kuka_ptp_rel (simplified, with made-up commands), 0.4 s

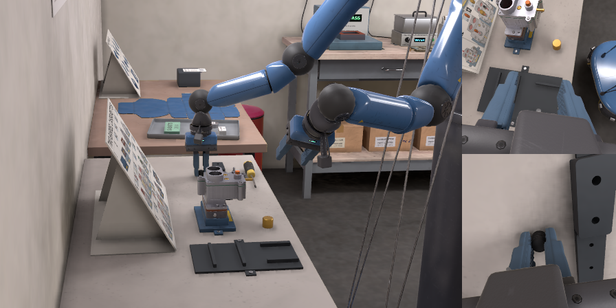R joints 29 28 43 0 -71 80, 509 -451 18, -1 0 -100, -95 32 1, 17. L joints 12 23 82 47 -110 -109, 560 164 255, 0 -71 -71, -93 26 -26, 50. Torso joints 840. Base. Camera 1401 1511 746, -43 -85 -30, -89 45 2

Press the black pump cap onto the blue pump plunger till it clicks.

R: PTP_REL {A1 -3.87, A2 -5.86, A3 17.85, A4 0.00, A5 -12.00, A6 3.81}
R: GRIP(0.5)
L: PTP_REL {A1 0.08, A2 0.01, A3 -0.05, A4 0.03, A5 -0.03, A6 -0.07}
